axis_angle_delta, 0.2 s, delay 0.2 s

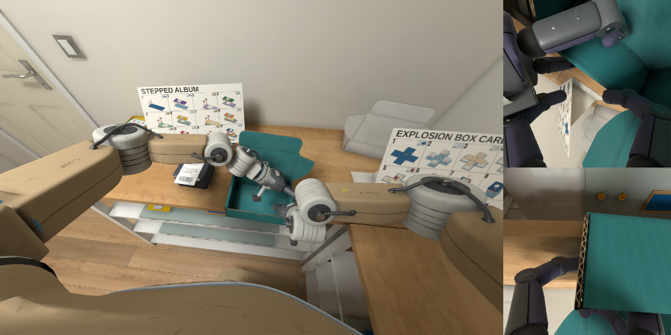R 396 -53 15, 60 9 -80, -10 99 4, 5, tips 0 -12 130, 0 9 130. L 412 -73 83, 8 -78 -62, 72 48 -50, 45, tips 0 27 128, 0 -34 133. Base. Head 12 50. Camera 95 17 575, 63 13 -77, 21 -98 0

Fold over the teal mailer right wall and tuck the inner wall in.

right position: 0.0 0.1 0.1; rotation: -0.14 0.98 -0.14 0.1; gripper: 0.0; thumb: 0.0 1.2 -0.8; index: 0.0 -1.6 -1.1
left position: -0.4 0.0 0.3; rotation: -0.20 0.97 -0.10 1.7; gripper: 6.2; thumb: 0.0 1.9 0.7; index: 0.0 0.0 0.1
base: 0.0 0.0 0.0
